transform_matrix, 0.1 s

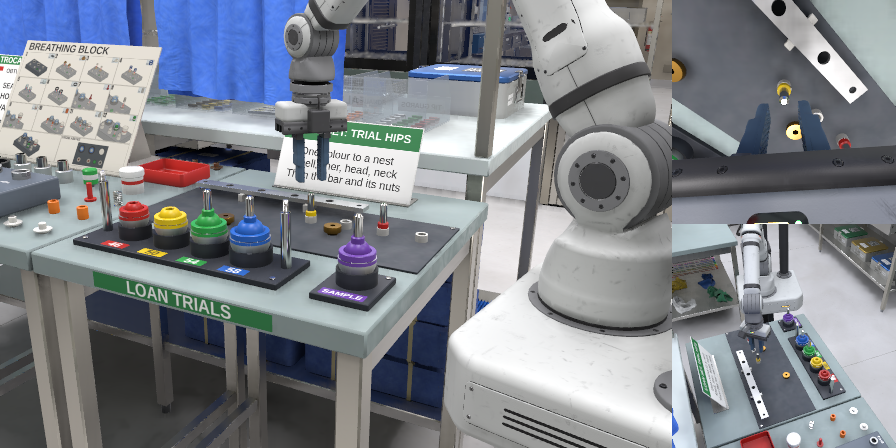R 567 -78 86, 0 0 -100, -51 -86 0, 28. Camera -105 752 359, 57 -76 -32, -80 -60 2
matrix: 0.862 -0.508 -0.002 0.567 -0.508 -0.862 0.002 -0.078 -0.002 -0.001 -1.000 0.086; gripper: 0.028

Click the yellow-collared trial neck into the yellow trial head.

matrix: 0.862 -0.508 0.002 0.566 -0.508 -0.862 -0.001 -0.078 0.002 0.000 -1.000 0.075
